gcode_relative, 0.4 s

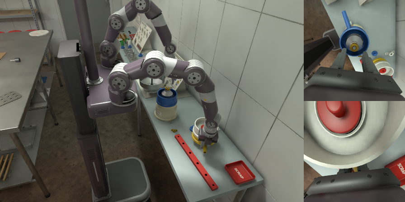R 468 -334 854, 6 13 -99, 89 -46 -1, 19. L 383 45 1073, 0 0 -100, 86 -51 0, 48. Base. Camera -42 -945 1688, 25 77 -58, 95 -30 1

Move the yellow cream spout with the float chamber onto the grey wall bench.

T1 G91 G1 X0.4 Y-0.2 Z-0.1 A0.0 B0.0 C0.0 S0.0
T2 G91 G1 X-0.2 Y-1.0 Z-6.4 A-0.2 B-0.2 C-0.1 S48.2
